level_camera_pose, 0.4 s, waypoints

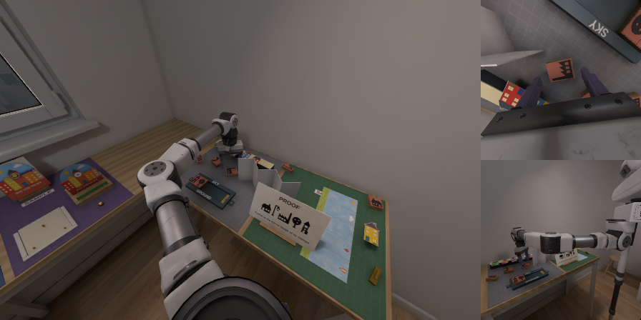R -44 530 580, 2 99 -14, -99 0 -17, 76. Base. Camera 587, 0 65 76, 100 0 0
R489633395502599486401500483076 B500500500

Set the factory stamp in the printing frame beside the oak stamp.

R489640394503599486402500483036
